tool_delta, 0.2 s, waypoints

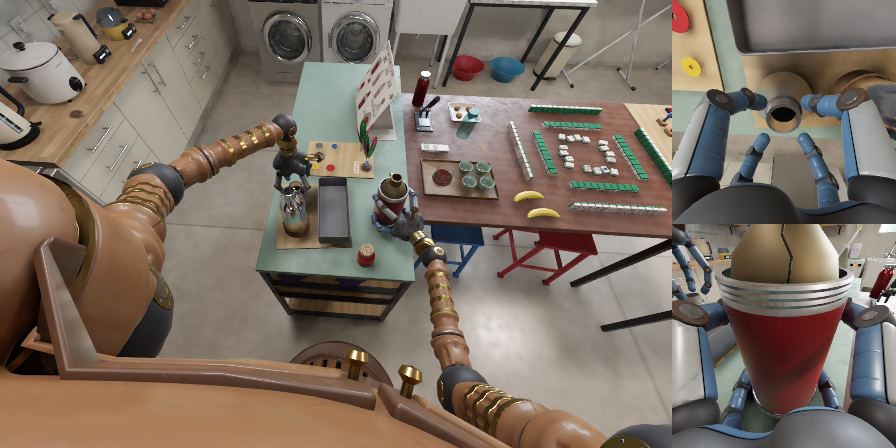R 207 891 617, -42 15 89, 69 70 21, 145, tips 0 -84 179, 78 4 179, 5 81 179, -81 -4 179. L -165 879 706, 0 100 0, 70 0 -72, 73, tips 0 46 178, 45 0 178, 0 -47 179, -46 0 179. Base. Head 16 59. Camera 980, 0 86 51, 100 0 0

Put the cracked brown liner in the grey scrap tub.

R500500500501501500485t502516501i474481497m480473497r526519497 L500499493500500500501t500500500i500500500m500499500r499500500 B500500500
